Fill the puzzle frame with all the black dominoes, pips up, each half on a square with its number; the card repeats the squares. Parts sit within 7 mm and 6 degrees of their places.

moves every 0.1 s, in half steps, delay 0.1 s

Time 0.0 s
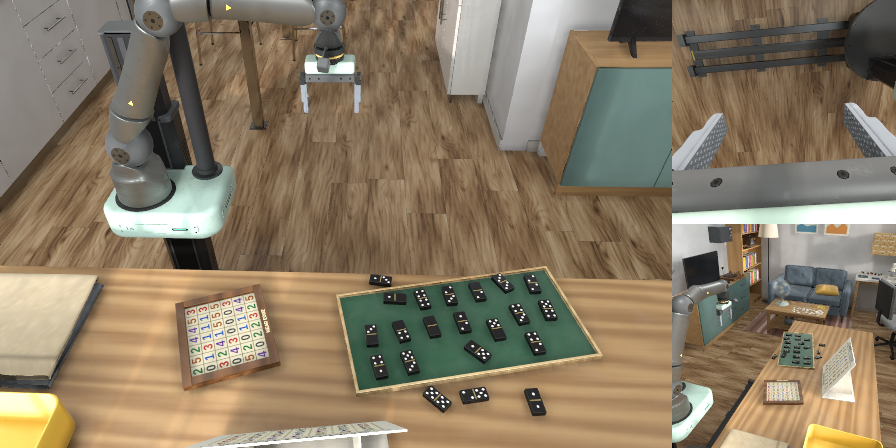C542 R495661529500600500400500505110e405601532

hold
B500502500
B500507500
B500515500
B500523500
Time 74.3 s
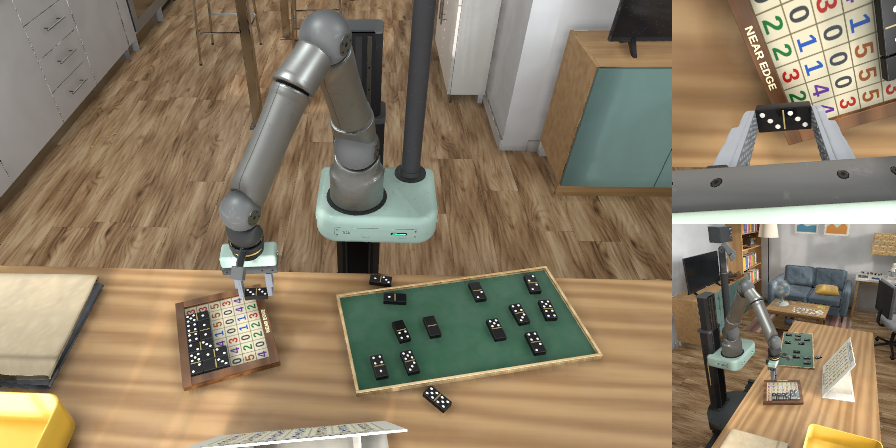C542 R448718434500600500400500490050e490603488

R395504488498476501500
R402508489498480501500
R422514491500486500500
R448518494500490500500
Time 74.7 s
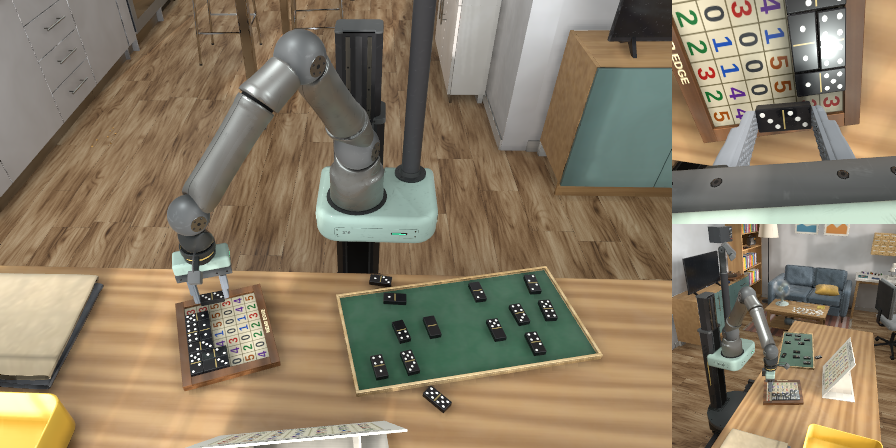C542 R427719432501600500403501475050e481608483

R475512497
R493504500
R500498500499500503500
hold
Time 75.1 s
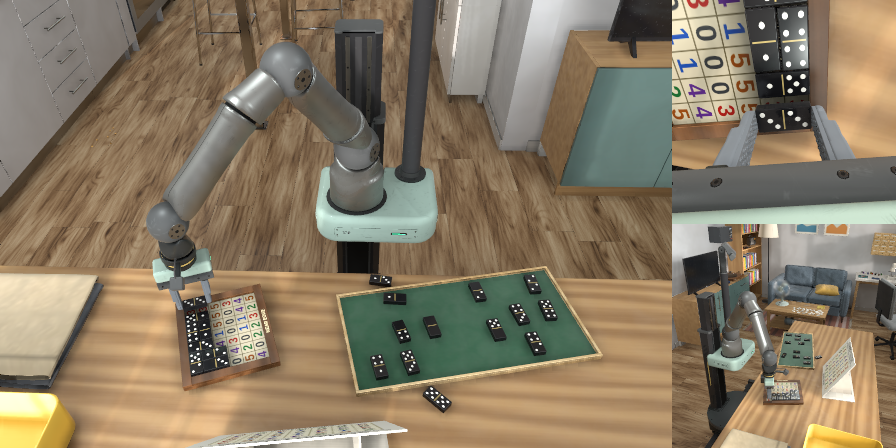C542 R420722432500600500404500470050e476612481

hold
R500510500
R502518499
R502514499500502500500
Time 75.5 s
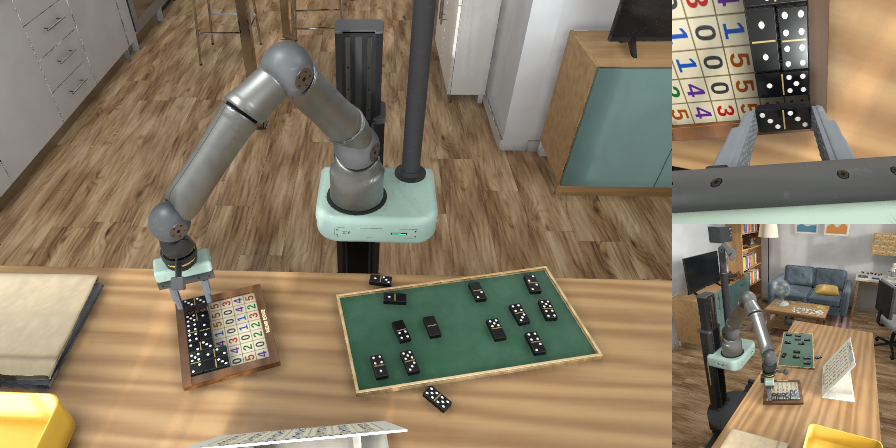C542 R420722432500600500405500470050e476612481

R502508499
R502510499
R502514499
R499510498
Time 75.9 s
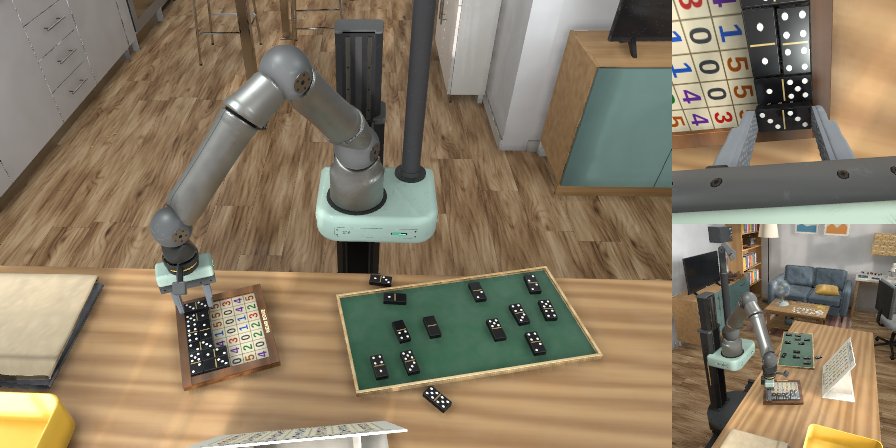C542 R420725431500600500404500471050e475613479

R495504499
hold
hold
hold
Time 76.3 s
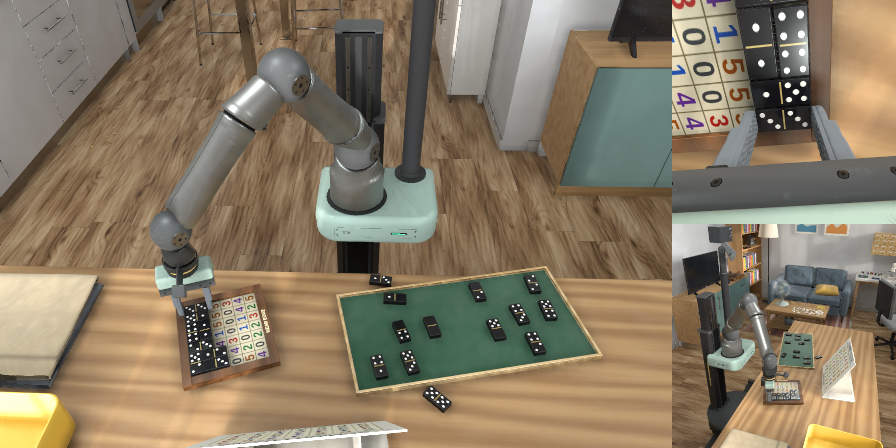C542 R420726431500600500404500471050e475614479

R500500500500500500510
R500500500500500500509
hold
hold
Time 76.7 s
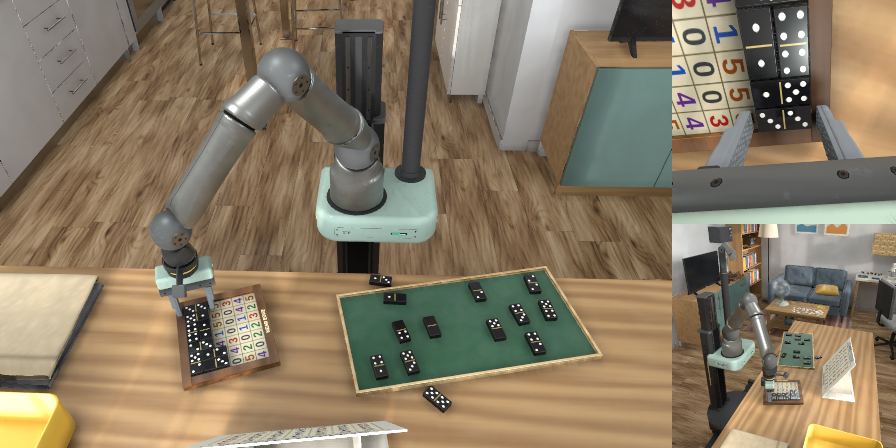C542 R420726431500600500404500471059e475614479

R502490499
R502472499
R517460494
R546460484
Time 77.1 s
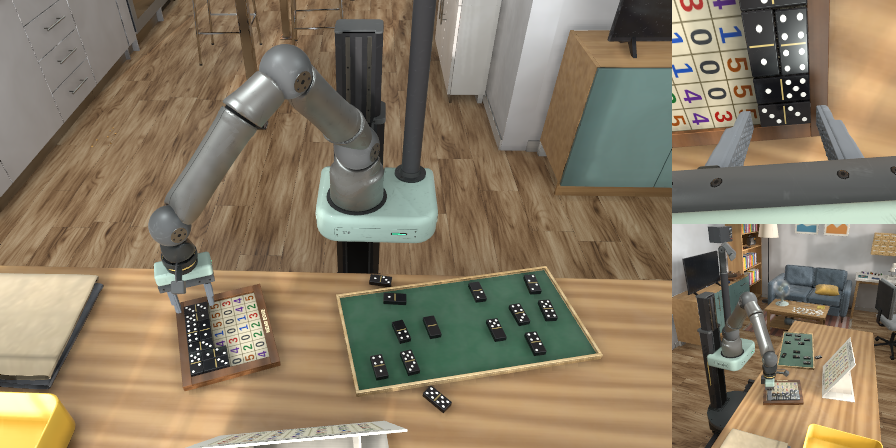C542 R420722431500600500404500471059e476613480

R572470473
R586484469500502500500
R594494467
R598498465502502499500
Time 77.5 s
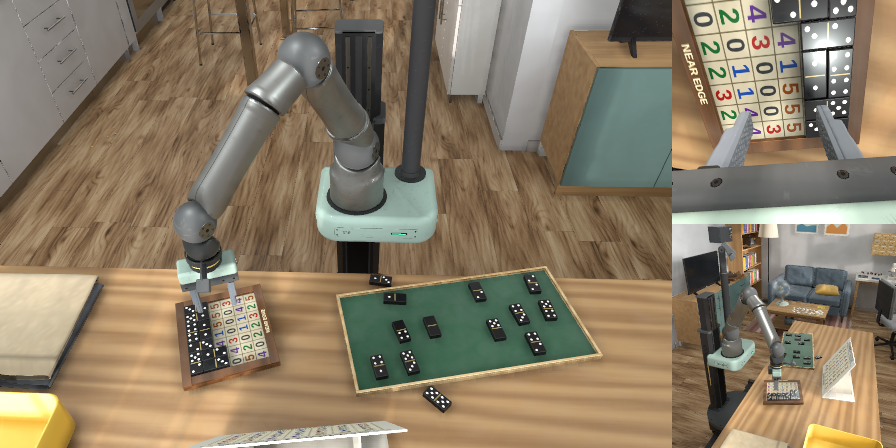C542 R437717425499600500404499472059e484608482

R598500465
R596502466500502500500
R596500466499504498500
R596500466
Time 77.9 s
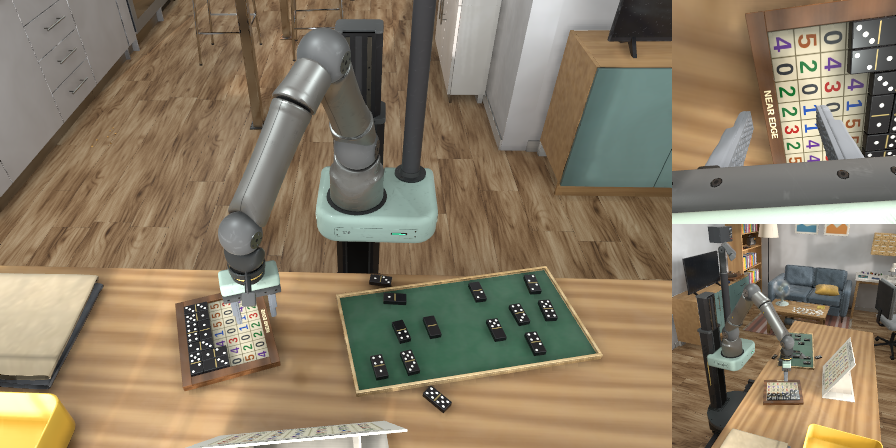C542 R461717416500600500403500474059e496606481

R596500466500502500500
R598500465500502500500
R598500465500502500500
R596500466500502500500
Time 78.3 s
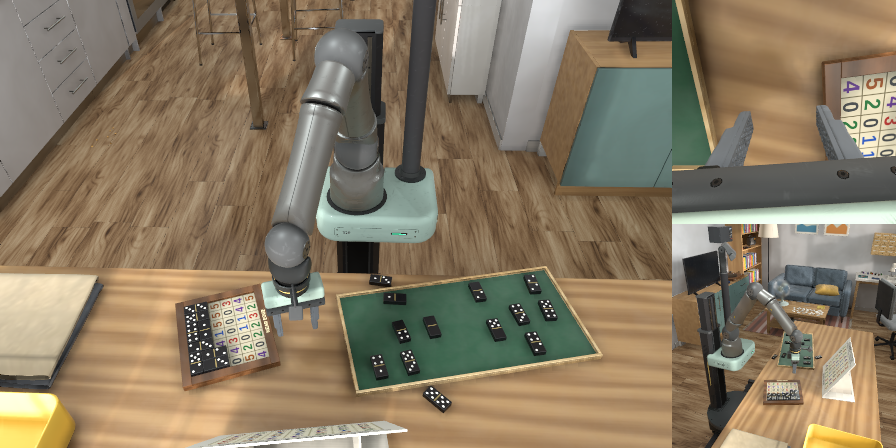C542 R480717409500600500403500476059e502606479

R596500466500504500500
R596502466
R596502466e543514481
R592504466499502498500e543516479
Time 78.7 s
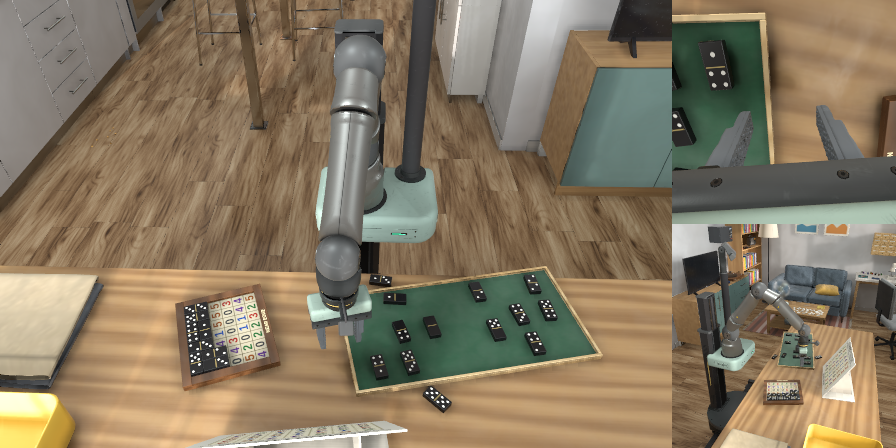C542 R502717401500600500403500478059e510608476

R580510470e534516479
R558516479
R535514488500500500500
R516506495
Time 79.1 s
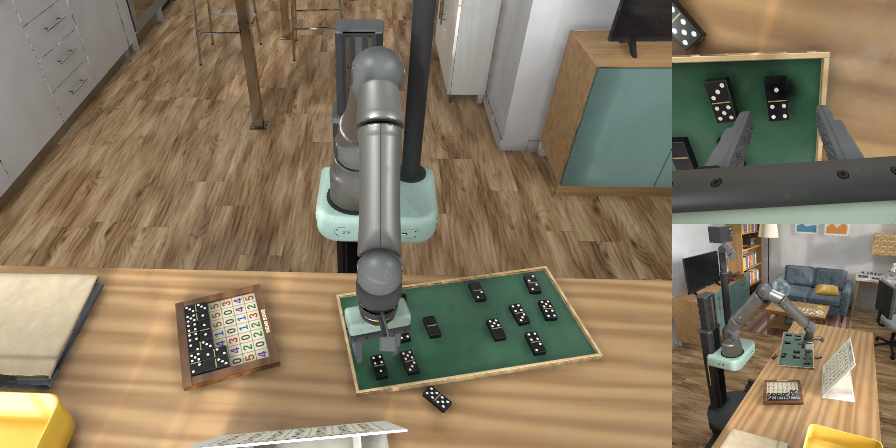C542 R518720395500600500402500479059e519612471

hold
hold
hold
hold
R500520500500500500482
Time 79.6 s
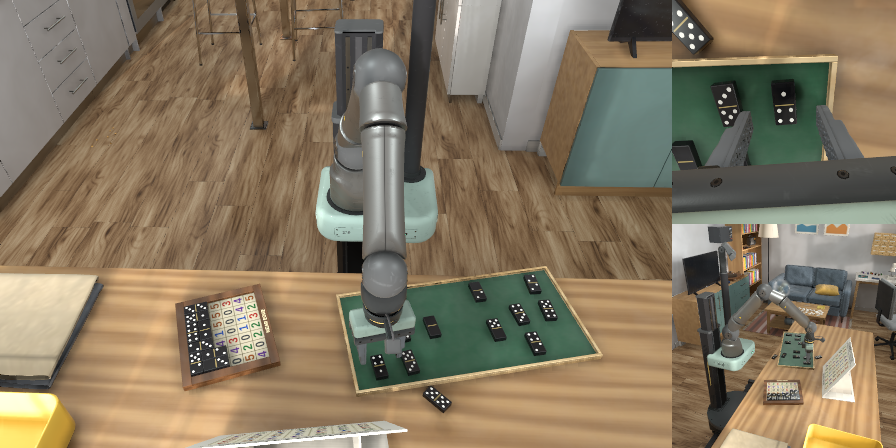C542 R518720395500600500402500479059e519612471

R500540500
R499542498
R498530501
R499516503
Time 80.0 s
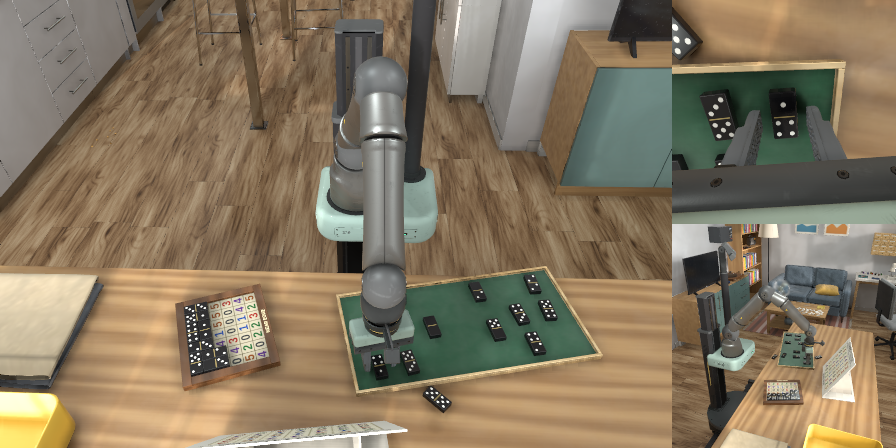C542 R518727395500600500402500479041e519614468

hold
hold
R499500498500500500475
hold
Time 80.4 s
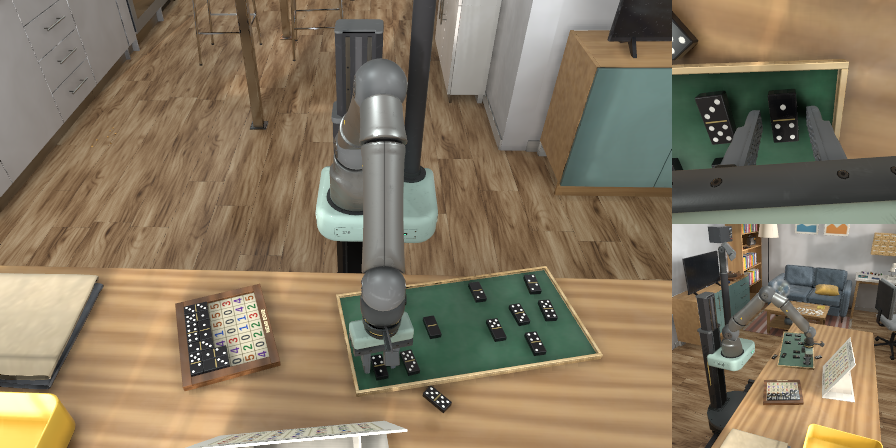C542 R518728395500600500402500479025e519615467

R500500500
hold
R500496500
R500482500
R496468500500504500500
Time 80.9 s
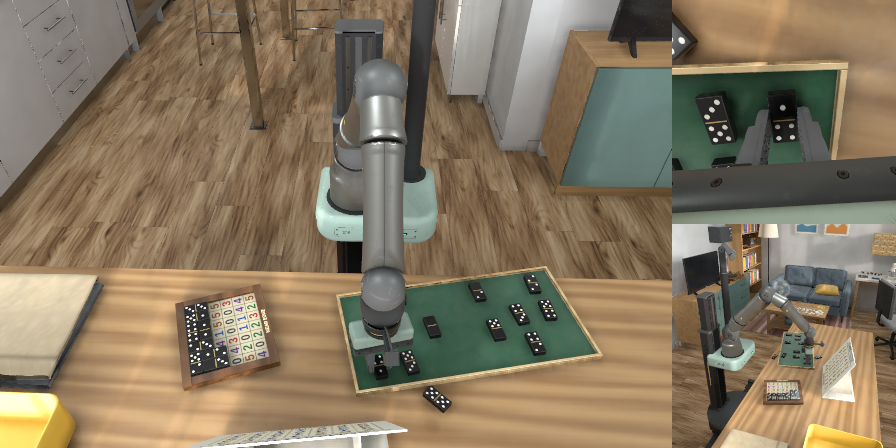C542 R518728395500600500402500479024e519615467

R480462505500518500500
R459464509500534500500
R440476513500550500500
R432488515500566500500
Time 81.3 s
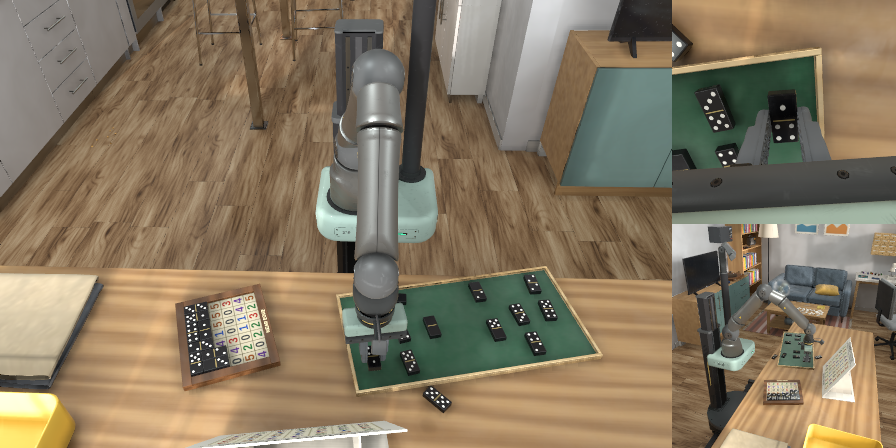C542 R511720396500600500400500497024e517611472

R428494516500576500500
R428498516500580500500
R427500514500582500500
R427500514500584500500
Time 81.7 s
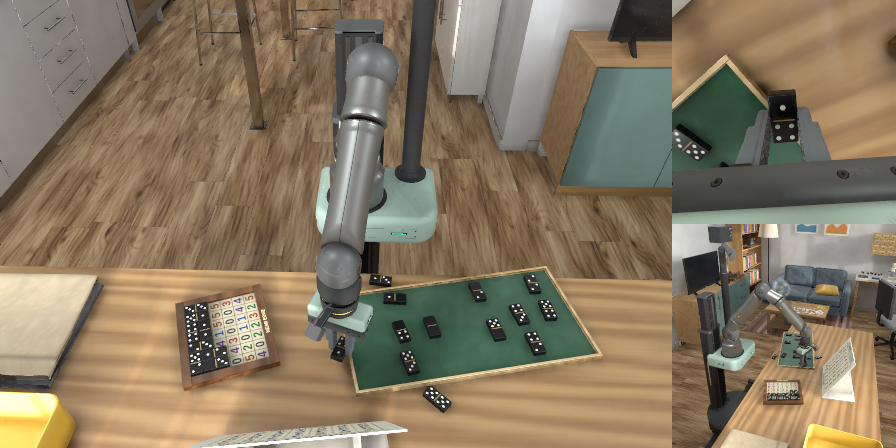C542 R496719400500600500416500554024e515610473

R426500517501584502500
R426500517501584502500
R426500517500584500500
R425500515500584500500
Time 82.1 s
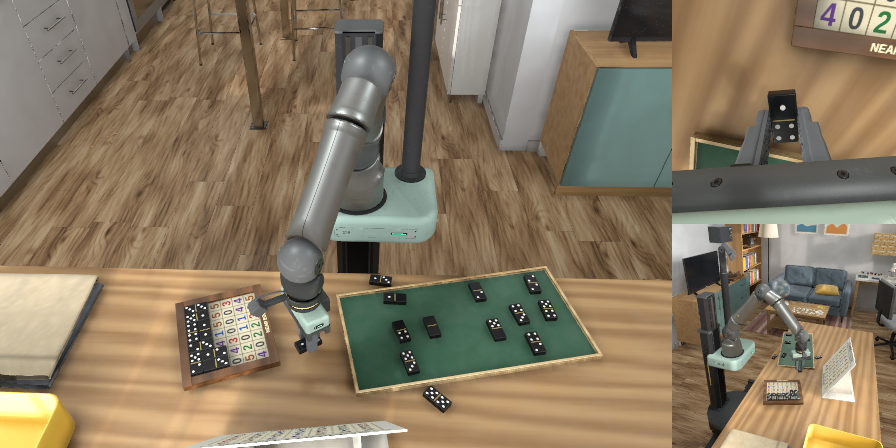C542 R481719403500600500458500591024e514611471

R427500514500584500500
R428500516500584500500
R428500516498584501500e495518480
R426500517498584501500
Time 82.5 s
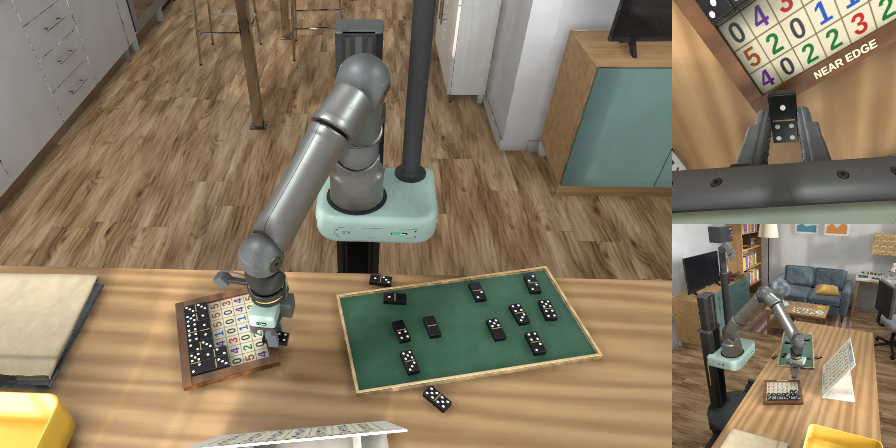C542 R465719406500600500522500597024e511613468

R427502514500582500500
R427502514500582500500
R431506513501574502500
R435508516501564502500
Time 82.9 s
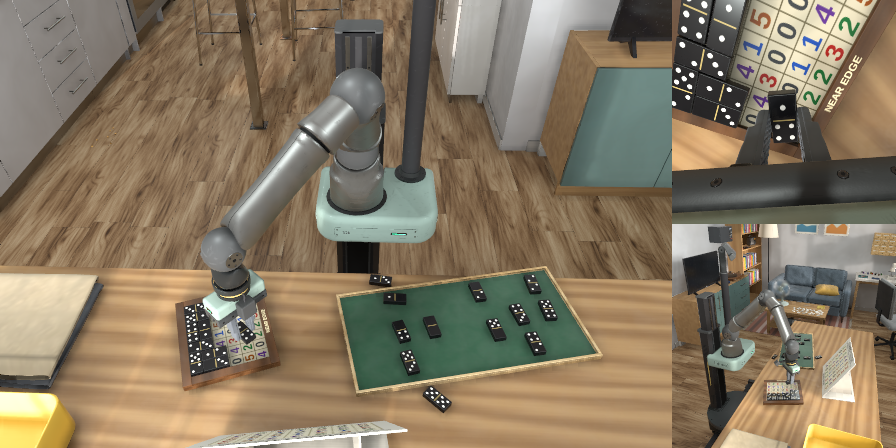C542 R448719410500600500577500564024e508618463

R448512510500546500500
R465514507500530500500
R483510503498514501500
R495504503498504501500
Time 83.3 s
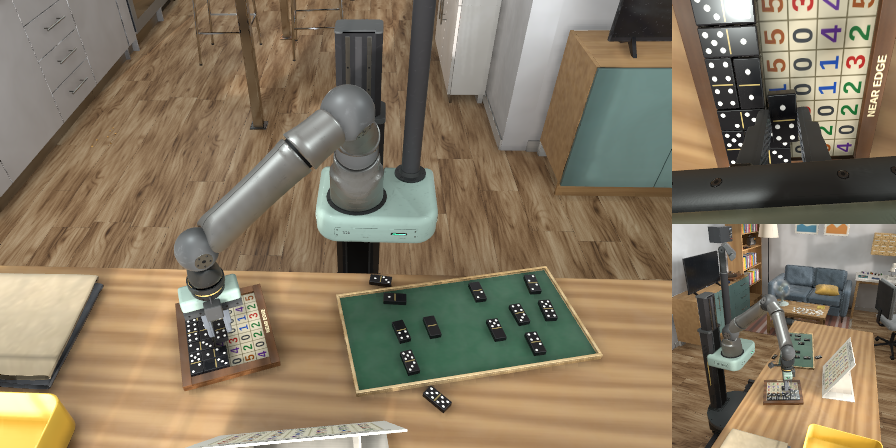C542 R437721412500600500595500532024e504623458

hold
hold
R500508500
R500518500
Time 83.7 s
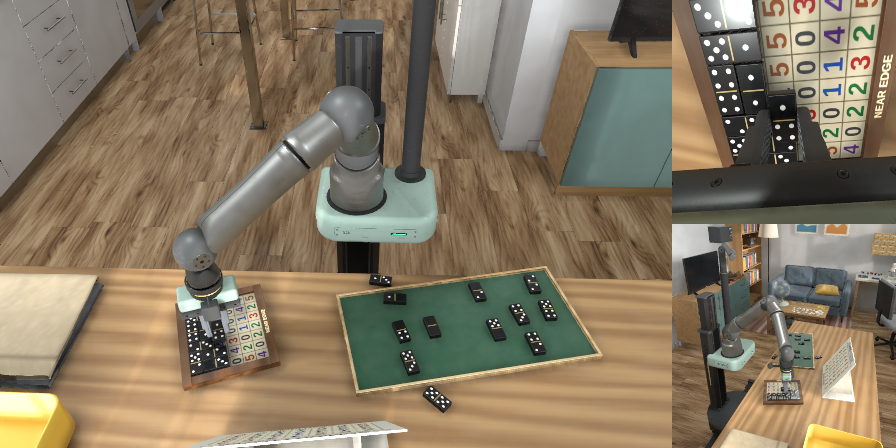C542 R436722413500600500595500530024e504623458

R499518498
R497510495
hold
hold
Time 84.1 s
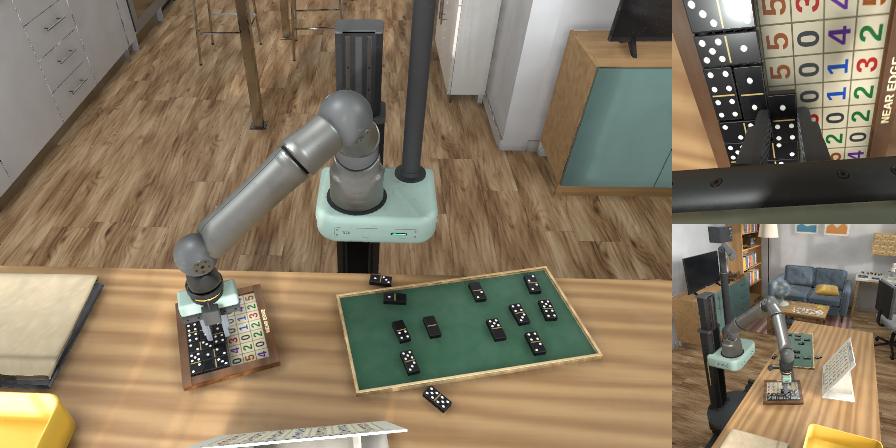C542 R436725412500600500595500530024e503625457

hold
R500500500502500499517
hold
hold
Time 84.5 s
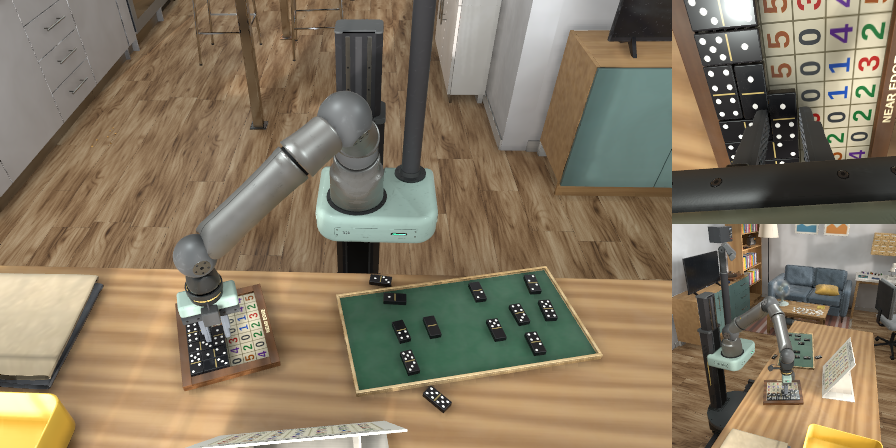C542 R436725412500600500595500530041e503625457

hold
R502490499
R506474499
R528466492500498500500
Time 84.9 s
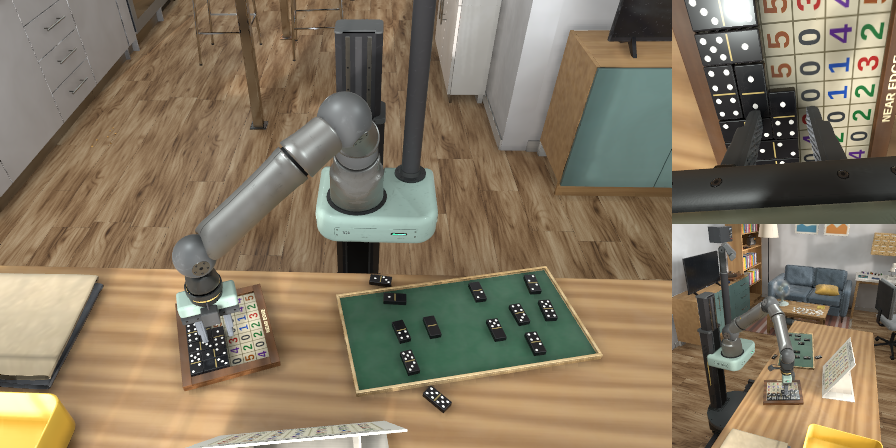C542 R436724412500600500595500530041e503625457

R560474483500496500500
R585486475500494500500
R598494469500490500500
R604498468500486500500
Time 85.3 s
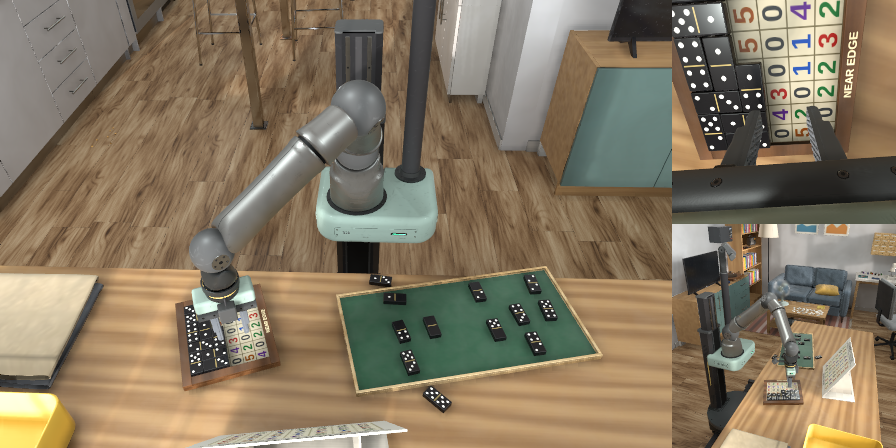C542 R448719409500600500595500533041e511621460

R607500468500486500500
R607500468500486500500e558498512
R605500469500486500500
R605502469500486500500
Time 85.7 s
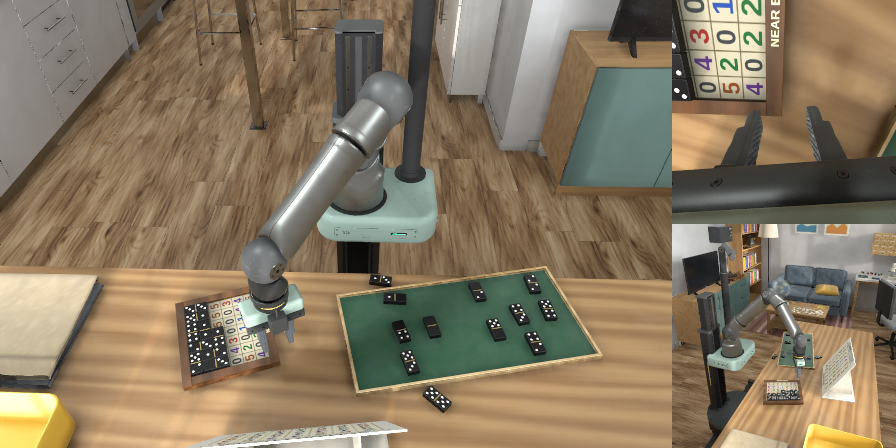C542 R474719400500600500590500544041e526619464

R604500468500486500500
R606500467500486500500
R607500468499484498500
R604500470499484498500
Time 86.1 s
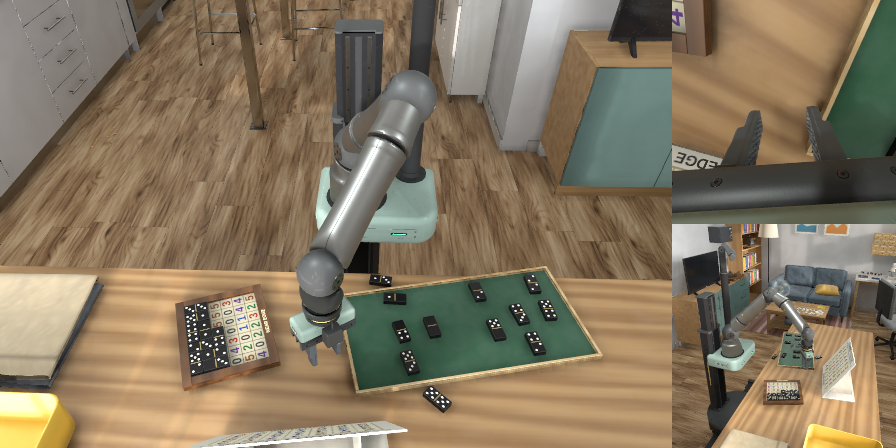C542 R495719394499600500585501552041e534620465

R604500468500486500500
R606500467500486500500
R605502469500486500500
R604502470502486499500
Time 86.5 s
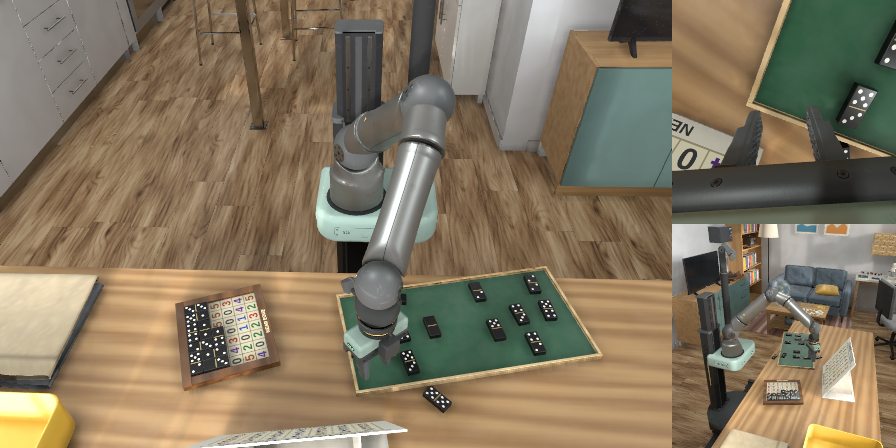C542 R521718386500600500578500563041e544624466

R598504469500488500500
R585510475499490498500
R563516481499494498500
R539516488500496500500
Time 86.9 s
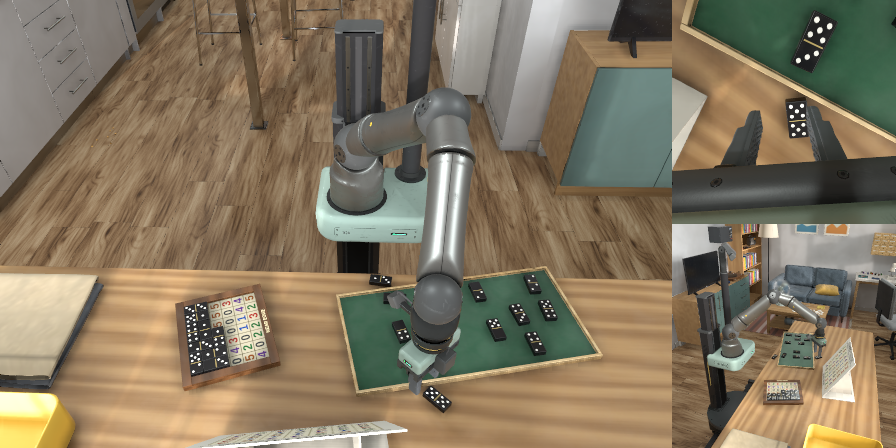C542 R540720380500600500573500569041e549629464

hold
hold
hold
hold
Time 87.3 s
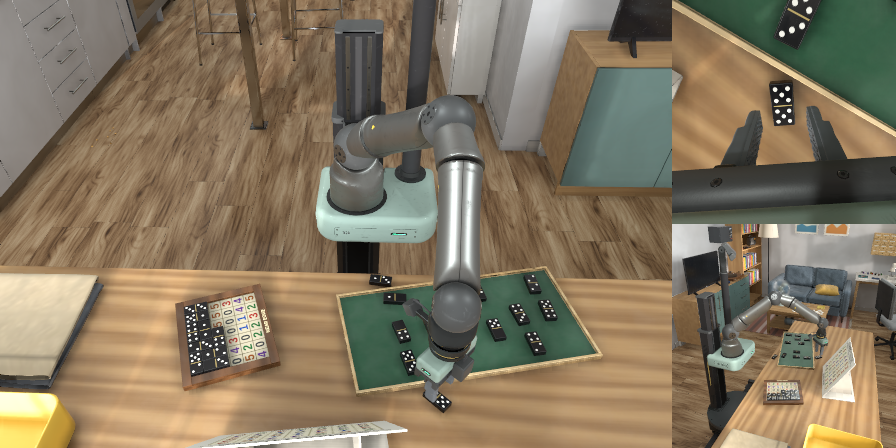C542 R545722379500600500572500570041e551632463

R500500500
R500504500
R499520498
R499538498500502500500e511520491
R500538500
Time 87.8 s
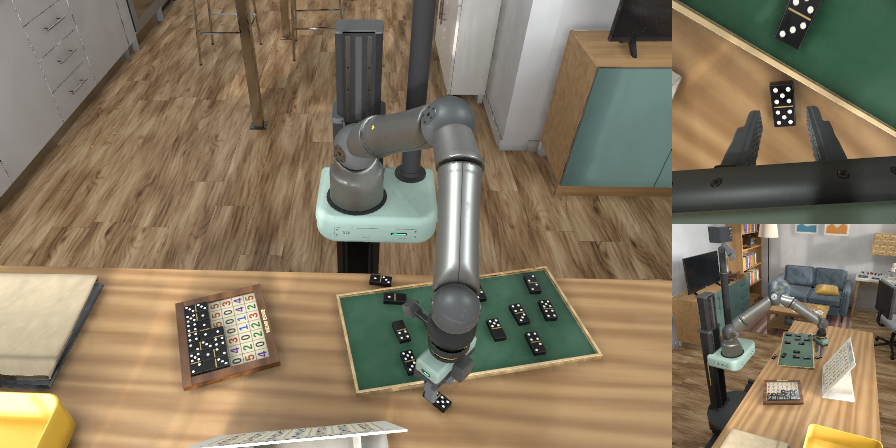C542 R545724379500600500571500570041e551632463

R503530501
R500516500
hold
hold
